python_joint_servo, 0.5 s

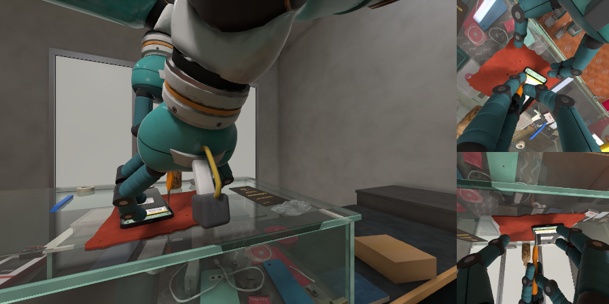R joints 125 48 -105 138 54 -73 31, 419 -49 46, 72 8 -69, -11 99 0, 75, tips 0 -47 146, 12 45 147, -12 45 147. L joints 110 29 -69 77 -77 100 -157, 456 -29 105, 0 1 -100, -65 76 1, 0, tips 0 -8 135, 12 -19 156, -12 -18 157. Torso joints 483. Base. Head -22 0. Camera 191 -34 112, 92 -38 0, -38 -92 0
right.servo_j([2.188, 0.833, -1.828, 2.405, 0.941, -1.281, 0.544])
right.gripper.move(0.075)
right.move_thumb(0.000, -0.047, 0.146)
right.move_index(0.012, 0.045, 0.147)
right.move_middle(-0.012, 0.045, 0.147)
left.servo_j([1.914, 0.512, -1.200, 1.337, -1.352, 1.743, -2.737])
left.gripper.move(0.000)
left.move_thumb(0.000, -0.008, 0.135)
left.move_index(0.012, -0.019, 0.156)
left.move_middle(-0.012, -0.018, 0.157)
torso.move(0.483)
base.move(0.000, 0.000, 0.000)
head.move(-0.391, 0.001)

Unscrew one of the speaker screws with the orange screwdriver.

right.move_thumb(0.000, -0.046, 0.145)
right.move_index(0.012, 0.045, 0.146)
right.move_middle(-0.012, 0.045, 0.146)
left.servo_j([1.906, 0.510, -1.196, 1.332, -1.358, 1.747, -2.848])
left.move_thumb(0.000, -0.017, 0.129)
left.move_index(0.012, -0.012, 0.155)
left.move_middle(-0.012, -0.011, 0.156)
